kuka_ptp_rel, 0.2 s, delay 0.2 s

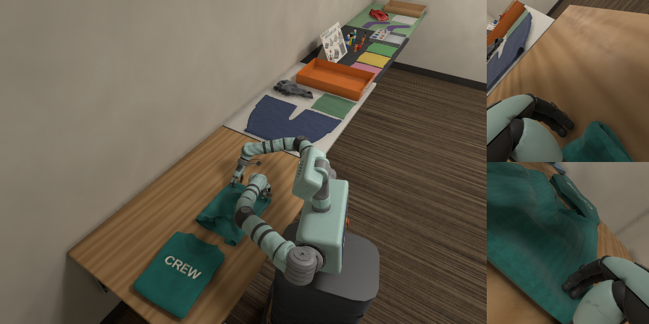R joints 46 75 -45 86 139 -65 -50, 519 -328 16, 3 11 -99, 35 93 11, 45, tips 12 10 105, 18 68 105, 3 69 105. L joints 101 -8 -86 61 109 -54 0, 348 -284 15, 3 11 -99, 18 98 11, 46, tips 12 -10 104, 18 -68 105, 4 -68 105. Torso joints 190. Base. Camera 101 803 1302, 24 -69 -68, -95 -32 0

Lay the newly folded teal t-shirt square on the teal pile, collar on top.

R: PTP_REL {A1 0.17, A2 -0.20, A3 -0.09, A4 -0.01, A5 -0.19, A6 0.07, A7 0.20}
R: GRIP(10.9)
R: SET_thumb({thumb_x 1.2, thumb_y 18.8, thumb_z -5.1})
R: SET_index({index_x -1.0, index_y -12.4, index_z -2.5})
R: SET_middle({middle_x 0.0, middle_y -6.8, middle_z -1.1})
L: PTP_REL {A1 -0.08, A2 0.49, A3 -0.09, A4 0.60, A5 -0.14, A6 0.05, A7 0.14}
L: GRIP(35.2)
L: SET_thumb({thumb_x 0.1, thumb_y 3.7, thumb_z 0.9})
L: SET_index({index_x 0.0, index_y -2.9, index_z 0.0})
